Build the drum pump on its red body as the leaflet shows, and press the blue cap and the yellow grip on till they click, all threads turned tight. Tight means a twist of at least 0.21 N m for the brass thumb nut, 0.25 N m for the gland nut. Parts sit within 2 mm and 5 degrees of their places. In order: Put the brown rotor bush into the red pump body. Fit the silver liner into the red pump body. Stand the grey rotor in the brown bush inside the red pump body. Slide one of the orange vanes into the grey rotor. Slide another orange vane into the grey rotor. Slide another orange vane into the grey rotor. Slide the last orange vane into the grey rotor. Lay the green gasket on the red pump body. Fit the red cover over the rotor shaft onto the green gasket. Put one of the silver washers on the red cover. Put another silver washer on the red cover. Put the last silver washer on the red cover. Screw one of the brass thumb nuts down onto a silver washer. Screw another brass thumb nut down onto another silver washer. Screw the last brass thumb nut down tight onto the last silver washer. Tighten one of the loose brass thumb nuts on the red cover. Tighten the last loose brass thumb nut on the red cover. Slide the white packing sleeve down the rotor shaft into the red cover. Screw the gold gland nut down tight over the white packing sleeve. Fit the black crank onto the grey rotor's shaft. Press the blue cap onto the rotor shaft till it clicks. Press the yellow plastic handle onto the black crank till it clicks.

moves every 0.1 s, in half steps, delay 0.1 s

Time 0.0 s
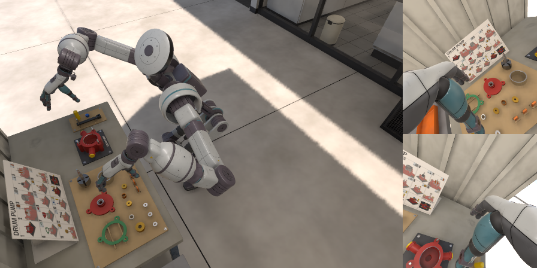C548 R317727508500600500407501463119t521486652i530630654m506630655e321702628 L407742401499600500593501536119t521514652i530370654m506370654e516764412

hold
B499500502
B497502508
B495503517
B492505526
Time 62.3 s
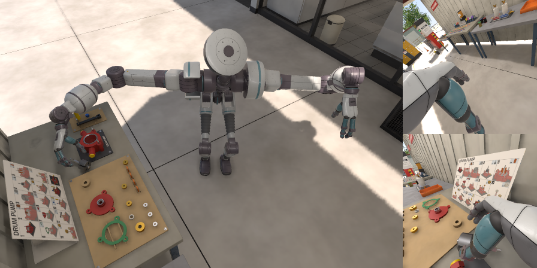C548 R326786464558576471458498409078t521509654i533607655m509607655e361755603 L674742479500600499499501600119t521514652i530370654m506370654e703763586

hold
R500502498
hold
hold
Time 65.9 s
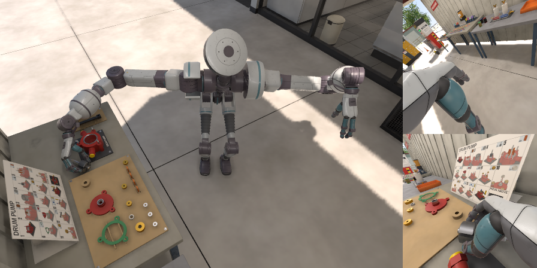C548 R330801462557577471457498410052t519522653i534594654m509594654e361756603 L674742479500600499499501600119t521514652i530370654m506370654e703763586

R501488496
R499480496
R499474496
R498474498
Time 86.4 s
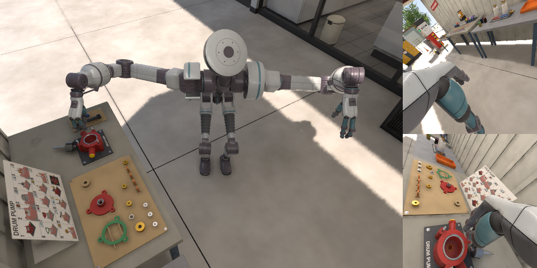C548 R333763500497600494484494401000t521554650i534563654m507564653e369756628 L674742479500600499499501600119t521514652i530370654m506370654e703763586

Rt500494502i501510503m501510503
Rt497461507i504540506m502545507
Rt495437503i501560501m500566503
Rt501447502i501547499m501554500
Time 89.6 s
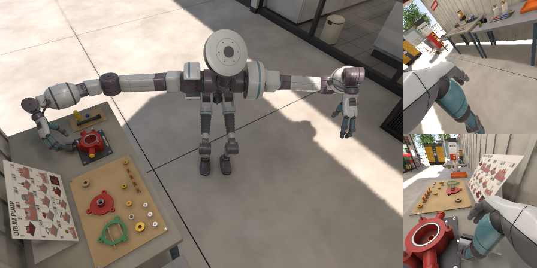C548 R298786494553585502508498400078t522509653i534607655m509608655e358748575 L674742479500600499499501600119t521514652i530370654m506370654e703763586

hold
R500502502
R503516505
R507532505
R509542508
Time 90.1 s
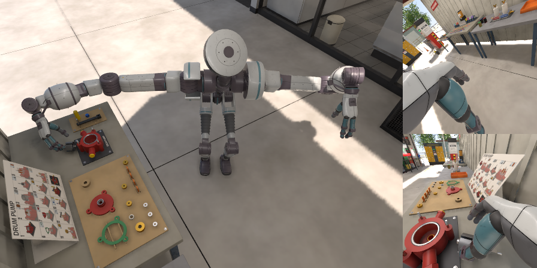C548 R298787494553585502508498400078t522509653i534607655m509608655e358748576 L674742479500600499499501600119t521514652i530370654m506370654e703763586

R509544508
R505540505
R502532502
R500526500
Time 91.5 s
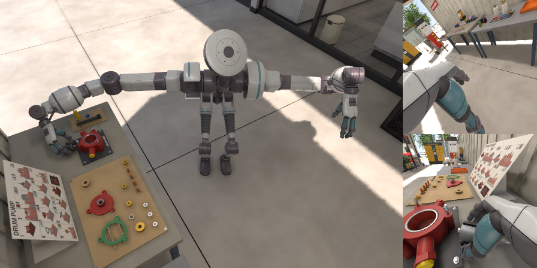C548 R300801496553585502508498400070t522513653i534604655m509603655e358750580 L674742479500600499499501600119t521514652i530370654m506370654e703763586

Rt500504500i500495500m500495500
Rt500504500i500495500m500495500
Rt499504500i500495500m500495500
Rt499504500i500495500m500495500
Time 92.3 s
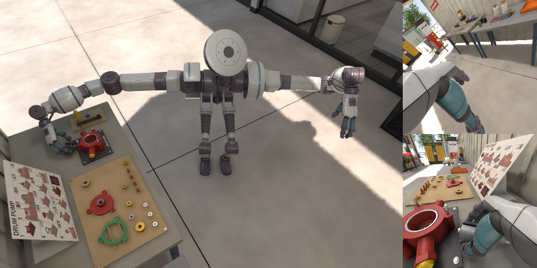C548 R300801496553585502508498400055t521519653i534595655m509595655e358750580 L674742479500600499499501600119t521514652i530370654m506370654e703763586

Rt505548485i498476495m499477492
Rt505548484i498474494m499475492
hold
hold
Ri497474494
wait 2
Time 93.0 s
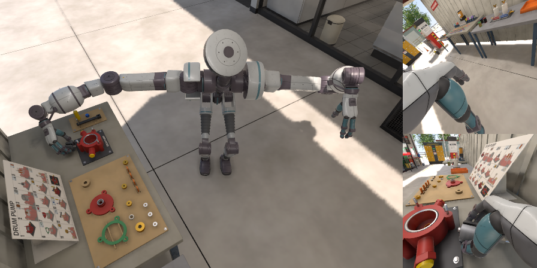C548 R300801496553585502508498400052t522522653i534595654m509594654e358750580 L674742479500600499499501600119t521514652i530370654m506370654e703763586

R500492500
R498482498
R496474497
R498470498
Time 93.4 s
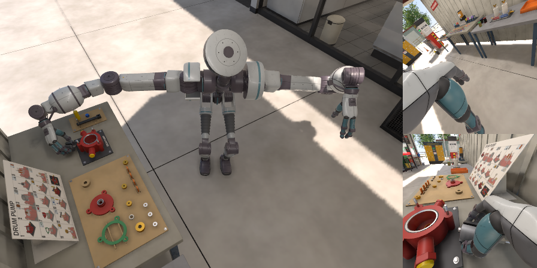C548 R299800496553585502508498400052t521522653i534595654m509594654e358750580 L674742479500600499499501600119t521514652i530370654m506370654e703763586

R498468498
R498474500
R498484500
hold
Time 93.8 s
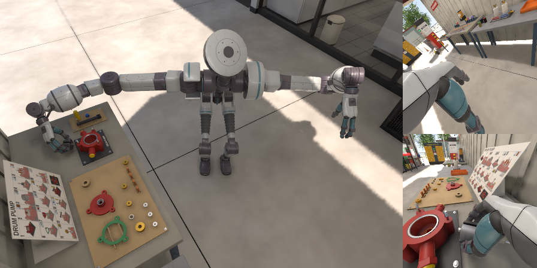C548 R299795495553585502508498400052t521522653i534595654m509594654e358749579 L674742479500600499499501600119t521514652i530370654m506370654e703763586

hold
hold
R508490489499500508500
R518486477499500518500
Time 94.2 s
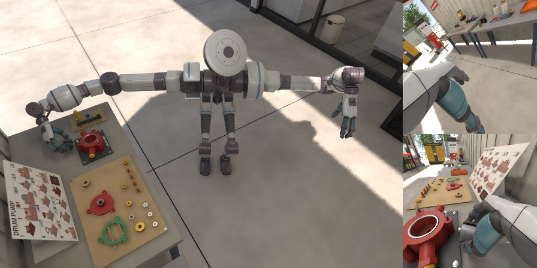C548 R299795495553585502508498400052t521522653i534595654m509594654e358749579 L674742479500600499499501600119t521514652i530370654m506370654e703763586

R528482466498500526500e501512553 Le500502500
R531478459495500532500
R534478453494500534500
R538480454494500536500
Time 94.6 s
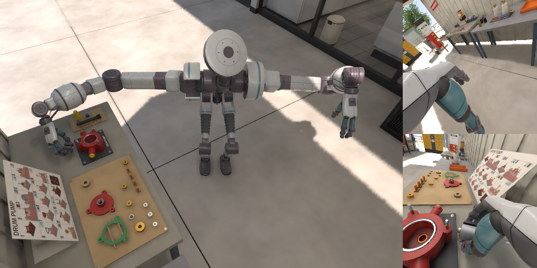C548 R304793486534594501508498400052t521522653i534595654m509594654e358751589 L674742479500600499499501600119t521514652i530370654m506370654e703763586

R540482454494498536500
R540482454494498534500
R538484452494500534500
R540488454494500536500
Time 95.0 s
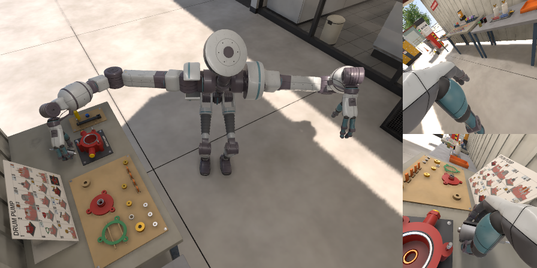C548 R311791476508600498510497401052t522522653i534595654m509594654e359751596 L674742479500600499499501600119t521514652i530370654m506370654e703763586

R542490456494498536500e501506516
R542492456494498534500e501504506
R542492454494500534500
R544496455496500534500
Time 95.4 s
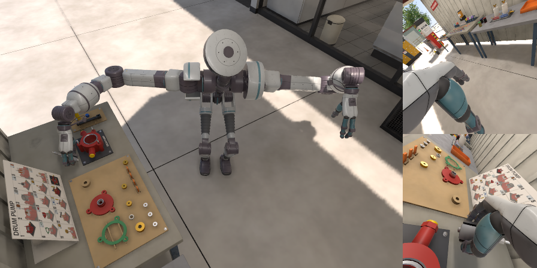C548 R318790466482598495511497401052t522522653i534595654m509594654e360751599 L674742479500600499499501600119t521514652i530370654m506370654e703763586

R544496455494498536500
R544496457494498536500
R544498457496500534500
R542498456496500534500
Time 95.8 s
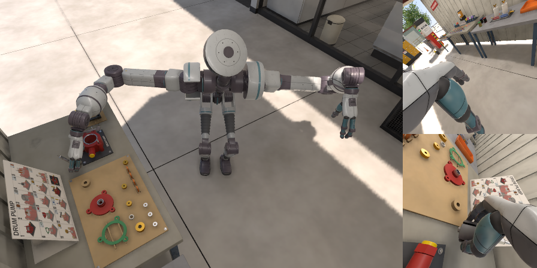C548 R326791455457590492513497401052t523522653i534595654m509594654e360750598 L674742479500600499499501600119t521514652i530370654m506370654e703763586

R542500456496498534500
R542500456496498536500
R542498456496498536500
R541498458494498534500t501547484
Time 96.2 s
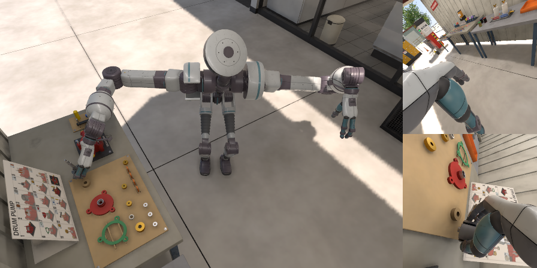C548 R334791445435575489514498401052t524522653i534595654m509593654e359748592 L674742479500600499499501600119t521514652i530370654m506370654e703763586

R539500460495500532500
R534500465497500528500
R525498474498500522500
R517496483497500516500
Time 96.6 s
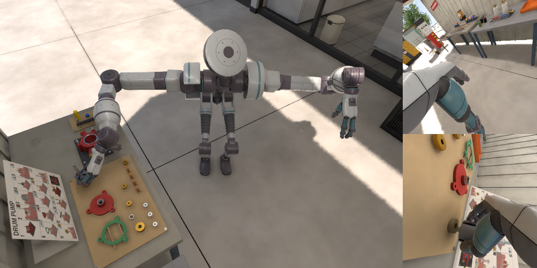C548 R341792437421559487515498401052t524522653i534595654m509593654e358748583 L674742479500600499499501600119t521514652i530370654m506370654e703763586

R509496493
hold
hold
hold
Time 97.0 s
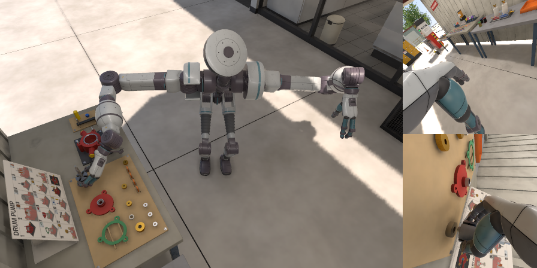C548 R342792435418555486515498401052t524522653i534595654m509593654e358748580 L674742479500600499499501600119t521514652i530370654m506370654e703763586

hold
hold
R504492503t500547484
hold
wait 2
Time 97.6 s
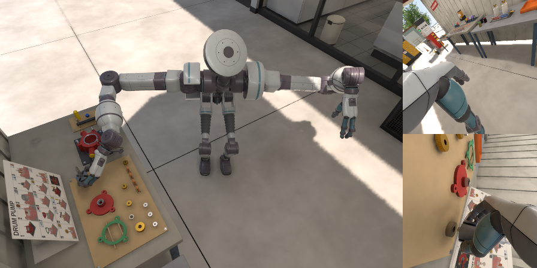C548 R342791435418555486515498401052t523522653i534595654m509593654e358748580 L674742479500600499499501600119t521514652i530370654m506370654e703763586

R502496500502500502500
R502500500501500504500
R502502500501500506500
R502502502503500509500
R502500502
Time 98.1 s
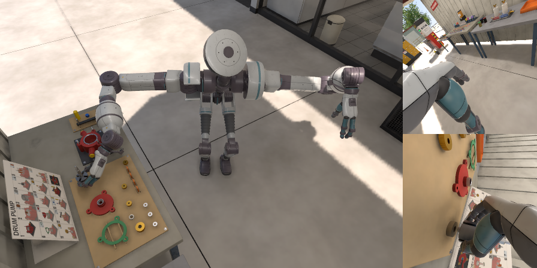C548 R342792435416553487515499401052t523522653i534595654m509593654e358748579 L674742479500600499499501600119t521514652i530370654m506370654e703763586

R502500502501500504500t499547484
R502502502
R502504500
R502504500
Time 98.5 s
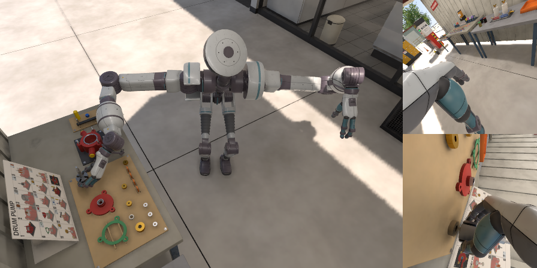C548 R342793435415550487515501401052t522522653i534595654m509594654e358748579 L674742479500600499499501600119t521514652i530370654m506370654e703763586

R502504502
R502502502
R502502500
R504504501
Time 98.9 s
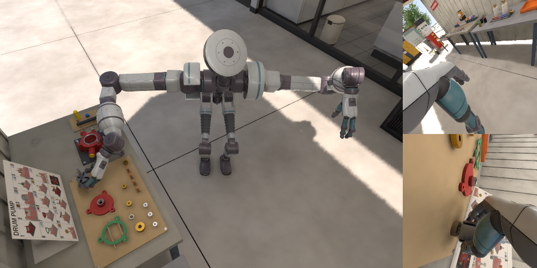C548 R342795435414550487515501401052t522522653i534595654m509594655e358749578 L674742479500600499499501600119t521514652i530370654m506370654e703763586

R502504500
R502502500
R502502502
R504500503
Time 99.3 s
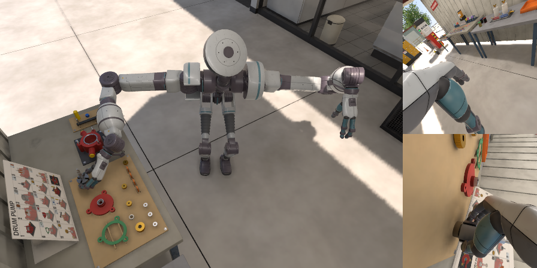C548 R342797435415550488515501401052t522522653i534595654m509594655e358749578 L674742479500600499499501600119t521514652i530370654m506370654e703763586

hold
hold
hold
R500498500t500525495i499487498m500487497
Rt500499500i500499500m500499500
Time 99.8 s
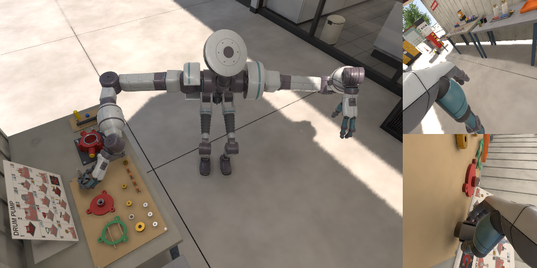C548 R342798435415550487515501401052t522522653i534595654m509594655e358749578 L674742479500600499499501600119t521514652i530370654m506370654e703763586

Ri500501500m500501500
hold
Rt499501500i500501500m500501500
Rt499500500i500501500
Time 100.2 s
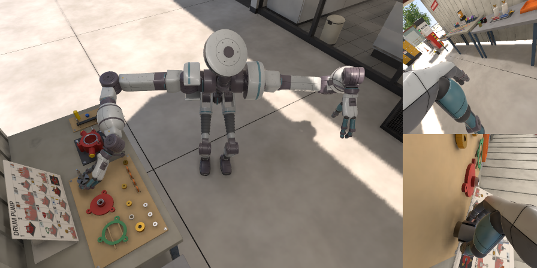C548 R342798435414550487515501401057t522519653i534597655m509596655e358749578 L674742479500600499499501600119t521514652i530370654m506370654e703763586

Rt500496500i500505500m500504500
Rt499492499i499509500m500509499
Rt500490499i499511500m500511499
Rt500494500i500507500m500507500
Ri500502500m500502500
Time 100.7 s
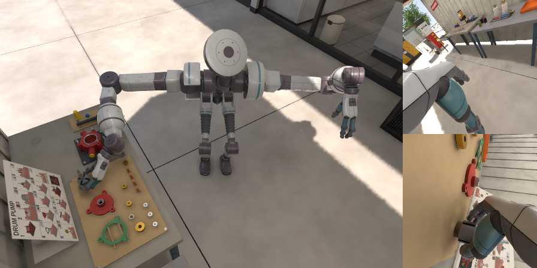C548 R342798435414550487515501401072t521512653i534605655m509604654e358749578 L674742479500600499499501600119t521514652i530370654m506370654e703763586

Rt500501501i500499500m500499500
Ri500497500
Rt500501500
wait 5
R500502500
hold
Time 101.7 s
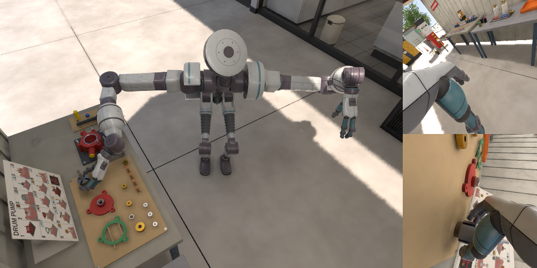C548 R342798435414550487515501401074t521511653i534605655m509606654e358749578 L674742479500600499499501600119t521514652i530370654m506370654e703763586

hold
hold
R500482500
R500466500500498500500
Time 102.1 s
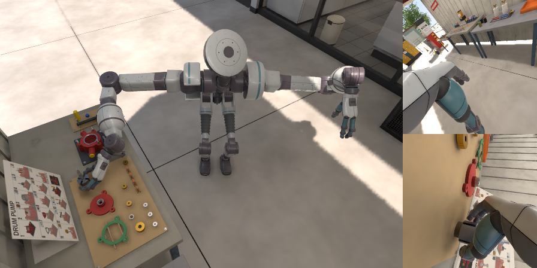C548 R342798435414550487515501401074t522511653i534605655m509606654e358749578 L674742479500600499499501600119t521514652i530370654m506370654e703763586

R502464502497488504500
R501470506497480506500e501506541 Le500500502
R499474508495472507500
R499476508494468509500
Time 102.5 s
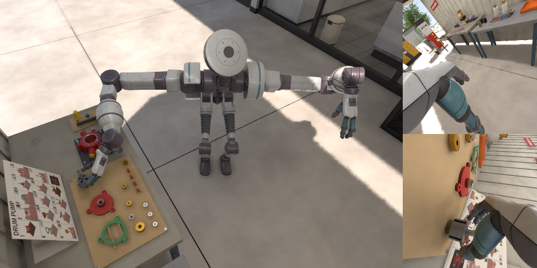C548 R342790435415547478526500403074t521511653i534605655m509606654e358749583 L674742479500600499499501600119t521514652i530370654m506370654e703763586

R498482510494468511500
R499482506494470509500
R497488504497482504500
hold
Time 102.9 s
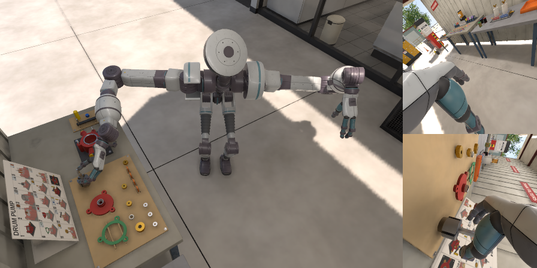C548 R342785436419540457546499411074t521511653i534605655m509606654e359749594 L674742479500600499499501600119t521514652i530370654m506370654e703763586

R500502500500498500500
R500502498
hold
R500500500t500502500i500498500m500498500
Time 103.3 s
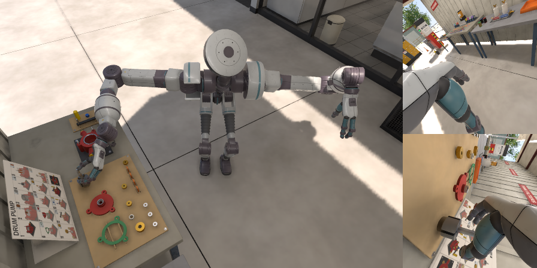C548 R342785436420540456548499412074t521511653i534605655m509606654e359749595 L674742479500600499499501600119t521514652i530370654m506370654e703763586

Rt500505500i500495500m500495500
R500500500t500509500i500492500m500492500
Rt500511500i500490500m500490500
Rt500511500i500489500m500489500
Rt500510500i500489500m500488500
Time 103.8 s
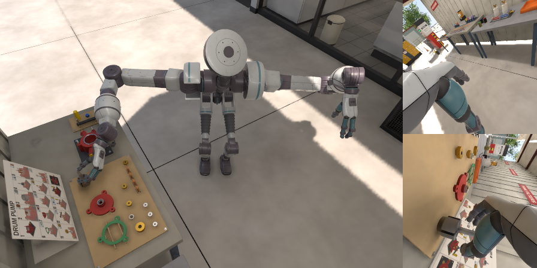C548 R342785436420540456548499412059t522518653i534598655m509598654e359748595 L674742479500600499499501600119t521514652i530370654m506370654e703763586

Rt500509500i500488500m500488500
Rt500509500i500495500m500495500
Rt500502500i500495500m500495500
Rt500503500
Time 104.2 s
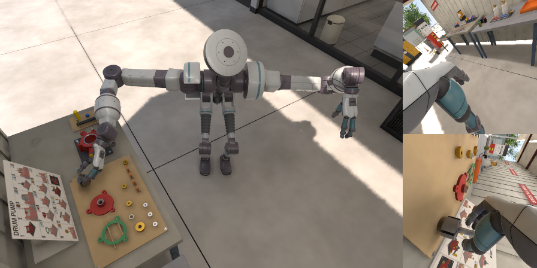C548 R342785436420540456548499412034t522530653i534584655m509584654e359748595 L674742479500600499499501600119t521514652i530370654m506370654e703763586

Rt500502499i500497499m500497499
Rt501515497i499492498m499493498
Rt500502500i499500500m499500500
Rt500506499i500497500m500497500
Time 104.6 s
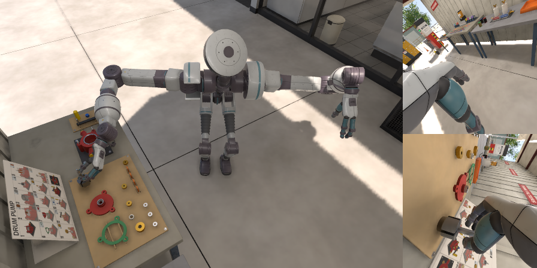C548 R342785436420540456548499412026t522535652i533580654m509581654e359748595 L674742479500600499499501600119t521514652i530370654m506370654e703763586

Rt499494501i501504501m500504501
R498500500t499496501
hold
hold
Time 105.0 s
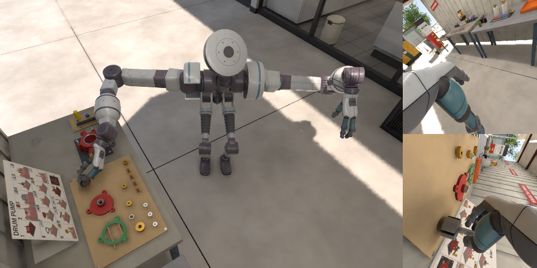C548 R342785436420540456548499412025t522536653i534581654m509581654e359748595 L674742479500600499499501600119t521514652i530370654m506370654e703763586

hold
Rt500504500i500497500m500497500
Rt500506500i500495500m500496500
Rm500496500
Rt500505500i500495500m500495500
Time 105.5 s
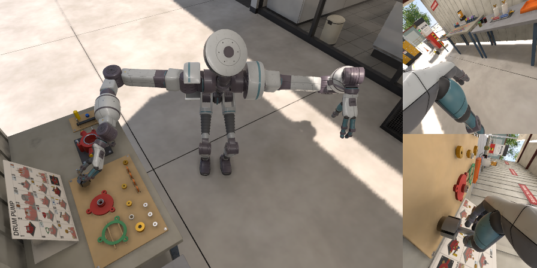C548 R342785436420540456548499412021t521538653i534579655m509580654e359748595 L674742479500600499499501600119t521514652i530370654m506370654e703763586

Rt500504500i500495500m500496500
Rt500504500i500495500m500495500
Rt500504500i500495500m500495500
Rt500499500i499500500
